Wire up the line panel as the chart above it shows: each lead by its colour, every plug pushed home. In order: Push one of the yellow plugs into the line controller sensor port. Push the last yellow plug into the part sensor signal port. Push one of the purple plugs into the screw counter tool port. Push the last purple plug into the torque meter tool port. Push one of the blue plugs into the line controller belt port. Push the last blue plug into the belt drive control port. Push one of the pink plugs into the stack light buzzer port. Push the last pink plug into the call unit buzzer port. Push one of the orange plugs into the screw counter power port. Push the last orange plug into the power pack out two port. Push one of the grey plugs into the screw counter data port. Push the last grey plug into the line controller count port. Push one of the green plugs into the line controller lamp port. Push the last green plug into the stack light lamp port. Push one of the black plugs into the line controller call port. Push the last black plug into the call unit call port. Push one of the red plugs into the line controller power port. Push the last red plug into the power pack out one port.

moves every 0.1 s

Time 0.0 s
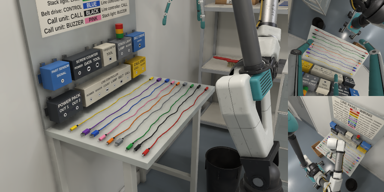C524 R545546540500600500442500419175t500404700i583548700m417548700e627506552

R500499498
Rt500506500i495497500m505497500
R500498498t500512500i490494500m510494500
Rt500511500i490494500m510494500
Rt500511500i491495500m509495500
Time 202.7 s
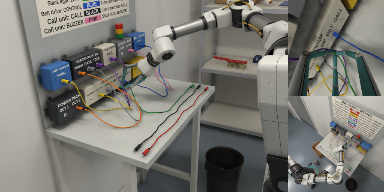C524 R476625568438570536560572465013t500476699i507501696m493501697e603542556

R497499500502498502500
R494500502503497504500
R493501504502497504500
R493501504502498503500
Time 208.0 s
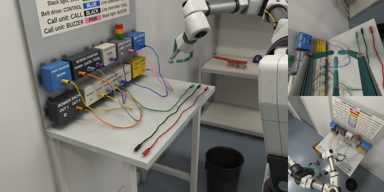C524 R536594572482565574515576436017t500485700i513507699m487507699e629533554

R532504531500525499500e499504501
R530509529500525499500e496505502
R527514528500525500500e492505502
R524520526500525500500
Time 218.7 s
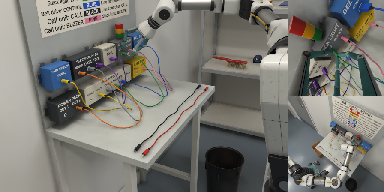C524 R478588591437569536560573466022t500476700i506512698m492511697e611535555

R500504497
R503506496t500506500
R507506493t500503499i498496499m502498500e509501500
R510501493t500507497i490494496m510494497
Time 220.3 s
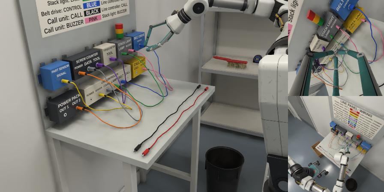C524 R506579570428565525561576479018t500485700i513508699m487508700e646542553

R521511437500477499500e531522491
R509511435500476499500
R500512434499476499500
R492511434499476499500
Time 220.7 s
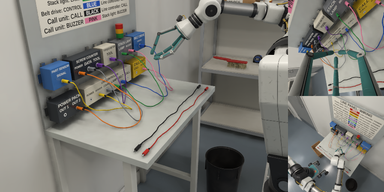C524 R511583548424565505565576496018t500485700i513508699m487508700e653547551

R487511434499477499500
R483511434500477499500
R480510435500477499500e474493509
R477510436500477500500e469491510
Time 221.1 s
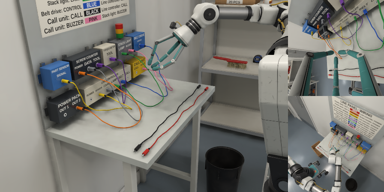C524 R507587525427566485565575514018t500485700i513508699m487508700e647545553

R476511436500477500500e463491510
R476513436500478500500e458494510
R477514437500478499500e453496510
R477516437500477499500e452502509
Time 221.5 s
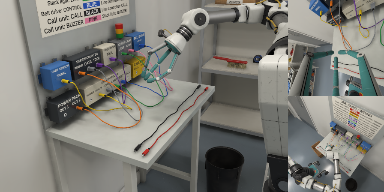C524 R500591503433567467560574530018t500485700i513508699m487508700e632542556

R478520438500477500500e448505507
R479527440500477500500
R482533443500477500500
R486542449500477500500
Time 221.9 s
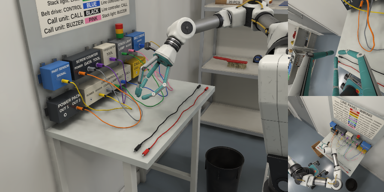C524 R495598484443568453552574544018t500485700i513508699m487508700e613543557

R490549457499478500500
R494555468498479501500e467544500
R496556478498482502500
R498553489498486503500
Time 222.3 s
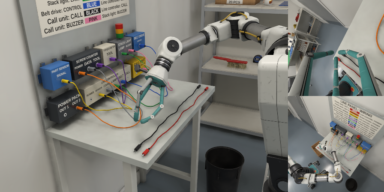C524 R493617469459567438538574555018t500485700i513508699m487508700e600556557

R500547496498490503500
R502537501498494502500
R503528503
R503517502
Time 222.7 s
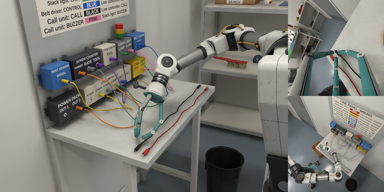C524 R493630468463564433531576557018t500485700i513508699m487508700e598568556

R502508501
hold
hold
hold
hold
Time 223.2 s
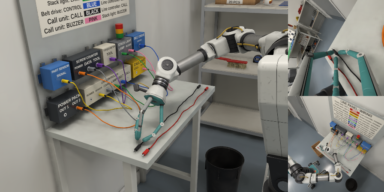C524 R494633469463564433530577557018t500485700i513508699m487508700e599569556

R499499493
R498500488
R497505487500499500500
R498511489
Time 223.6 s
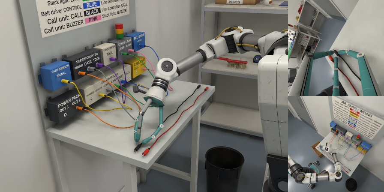C524 R493634466463564433530577557018t500485700i513508699m487508700e597569555

R499513493
R500512496
R500507498
hold
